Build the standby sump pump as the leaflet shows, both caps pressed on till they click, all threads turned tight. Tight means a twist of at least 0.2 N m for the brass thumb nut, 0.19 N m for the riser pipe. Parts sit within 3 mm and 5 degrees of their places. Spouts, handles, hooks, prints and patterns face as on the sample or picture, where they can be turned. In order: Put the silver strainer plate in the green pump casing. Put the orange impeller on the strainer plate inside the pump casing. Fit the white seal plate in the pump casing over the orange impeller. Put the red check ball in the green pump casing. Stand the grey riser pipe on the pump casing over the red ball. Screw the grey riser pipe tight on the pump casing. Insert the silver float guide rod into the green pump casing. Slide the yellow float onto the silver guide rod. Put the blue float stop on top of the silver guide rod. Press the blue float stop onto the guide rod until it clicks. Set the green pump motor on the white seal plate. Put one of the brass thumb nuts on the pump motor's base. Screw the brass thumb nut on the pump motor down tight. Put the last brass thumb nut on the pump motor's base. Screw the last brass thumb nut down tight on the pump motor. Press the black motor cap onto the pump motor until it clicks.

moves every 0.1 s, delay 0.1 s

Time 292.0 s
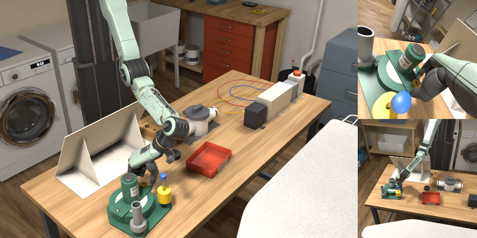C532 R469723503500600500400500502018t520530648i520582650m508553588r486548580e460649580

R501500500500489500500m500499502
R501500500499493500500
R500500500m500500501
hold
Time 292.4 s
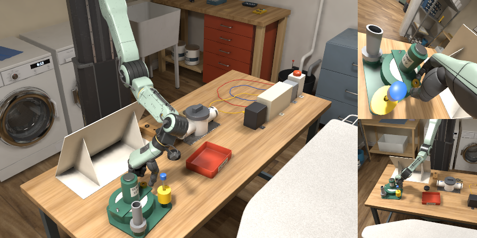C532 R469723503500600499400500494018t520530649i520582650m508552590r486548580e459652584

Rt500501500i500499500
Rt500505500i500496500
hold
R500500500t500504500i500496500
Rt500504500i500496500
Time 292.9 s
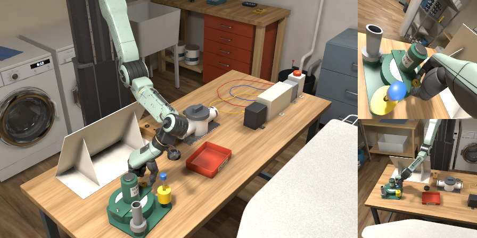C532 R469723503500600499400500494011t520535649i521578650m508553590r486548580e459652584

Ri500496500
Rt499499500i500495500
Rt500504499i500495499m500500499
Rt501515496i502486496m500500497r500500497
Rt503525491i504477491m500500496r500500496
Rt503527490i505475490m500500496
Rt503528490i505474490m500500496r500500497
